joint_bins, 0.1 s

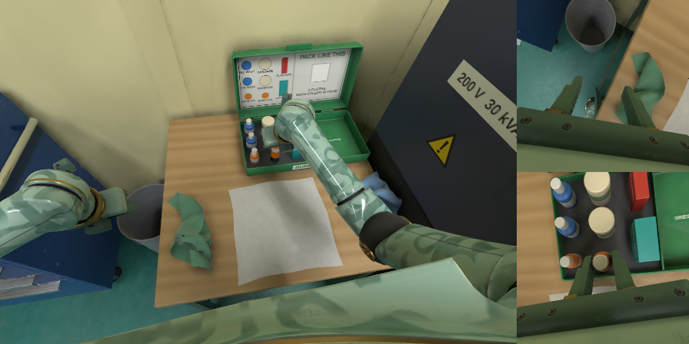R joints 28 7 -22 86 35 -96 49, 561 -161 114, 47 2 -88, 4 -100 0, 27. L joints 36 56 -58 127 69 -103 102, 393 260 159, 34 6 -94, 15 -99 -1, 60. Torso joints 415. Base. Head -11 56. Camera 111 -14 660, 55 -11 -83, -20 -98 0

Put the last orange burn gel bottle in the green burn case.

128 128 128 127 127 130 127 51 128 128 128 128 128 128 128 139 128 128 128 128 128 128
